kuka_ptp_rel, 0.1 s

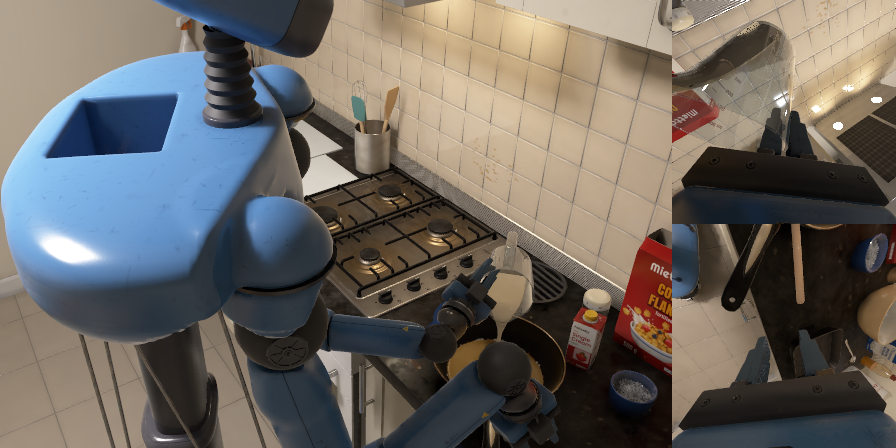R joints -8 4 133 3 -113 74, 473 -151 185, 39 10 -91, 82 40 40, 42. L joints -20 -8 103 -102 -68 58, 512 270 222, 65 72 23, -71 48 51, 12. Torso joints 789. Base. Camera 108 -810 1066, 6 84 -55, 100 -8 -2

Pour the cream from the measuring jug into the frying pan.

L: PTP_REL {A1 -0.18, A2 -0.06, A3 -0.51, A4 -1.54, A5 -0.22, A6 0.53}
L: GRIP(0.4)
